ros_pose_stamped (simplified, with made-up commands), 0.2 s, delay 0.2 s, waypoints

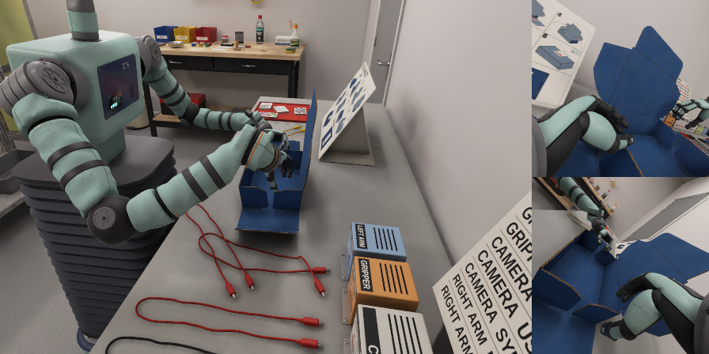R 534 -121 111, 18 19 -97, 33 91 24, 47, tips 12 10 104, 18 69 106, 3 70 105. L 497 133 76, 2 -97 -24, -99 0 -12, 11, tips 13 -27 104, 18 -51 105, 3 -51 106. Base. Camera 584 -822 532, -11 86 -50, 99 13 1
right_pose: {position: {x: 0.5343, y: -0.1209, z: 0.1108}, orientation: {x: 0.177, y: 0.975, z: 0.110, w: 0.071}}
right_gripper: {position: 0.0467}
right_thumb: {thumb_x: 0.0122, thumb_y: 0.0100, thumb_z: 0.1042}
right_index: {index_x: 0.0177, index_y: 0.0690, index_z: 0.1055}
right_middle: {middle_x: 0.0031, middle_y: 0.0697, middle_z: 0.1053}
left_pose: {position: {x: 0.4972, y: 0.1332, z: 0.0764}, orientation: {x: 0.529, y: -0.583, z: 0.467, w: 0.404}}
left_gripper: {position: 0.0109}
left_thumb: {thumb_x: 0.0128, thumb_y: -0.0275, thumb_z: 0.1042}
left_index: {index_x: 0.0177, index_y: -0.0507, index_z: 0.1054}
left_middle: {middle_x: 0.0034, middle_y: -0.0512, middle_z: 0.1057}
base: {forward: 0.0000, left: 0.0000, turn_left: 0.000}

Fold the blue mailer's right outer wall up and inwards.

right_pose: {position: {x: 0.5167, y: -0.2084, z: 0.1084}, orientation: {x: 0.374, y: 0.906, z: 0.180, w: -0.084}}
right_gripper: {position: 0.0479}
right_thumb: {thumb_x: 0.0123, thumb_y: 0.0092, thumb_z: 0.1041}
right_index: {index_x: 0.0176, index_y: 0.0695, index_z: 0.1055}
right_middle: {middle_x: 0.0033, middle_y: 0.0703, middle_z: 0.1054}
left_pose: {position: {x: 0.4978, y: 0.1316, z: 0.0676}, orientation: {x: 0.529, y: -0.581, z: 0.466, w: 0.406}}
left_gripper: {position: 0.0229}
left_thumb: {thumb_x: 0.0051, thumb_y: -0.0212, thumb_z: 0.1048}
left_index: {index_x: 0.0177, index_y: -0.0505, index_z: 0.1055}
left_middle: {middle_x: 0.0005, middle_y: -0.0611, middle_z: 0.1079}
